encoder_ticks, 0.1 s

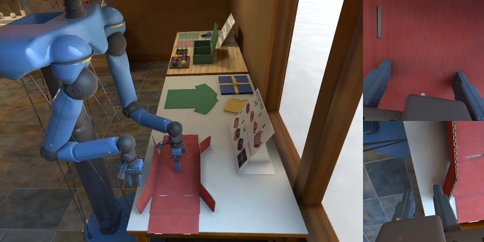R joints 1 -41 143 1 -102 -91, 188 -216 110, 0 1 -100, 100 0 0, 30. L joints -37 -1 97 0 -96 37, 361 7 15, 0 0 -100, 0 -100 0, 94. Torso joints 718. Base. Camera 493 -1000 974, -8 82 -56, 100 5 -6
2063,1584,3673,2054,883,1012,30,1632,2036,3157,2047,953,2465,94,718,0,0,2048

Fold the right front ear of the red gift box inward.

2170,1562,3673,2050,910,903,17,1632,2034,3144,2048,964,2462,94,718,0,0,2048
